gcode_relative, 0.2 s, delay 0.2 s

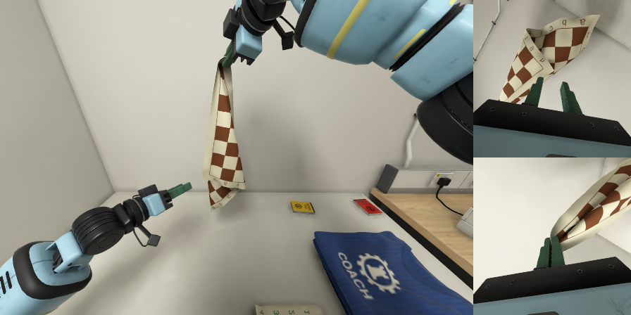R 632 25 1495, 75 46 -47, -52 -2 -85, 2. L 550 165 1150, 81 -59 -7, 49 73 -47, 35. Base. Head 0 25. Camera 147 0 1441, 91 0 -42, 0 -100 0

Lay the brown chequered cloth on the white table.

T1 G91 G1 X0.0 Y0.0 Z0.0 A0.0 B0.0 C0.0 S0.4
T2 G91 G1 X-0.7 Y0.0 Z-3.1 A5.2 B-5.6 C-1.6 S34.9
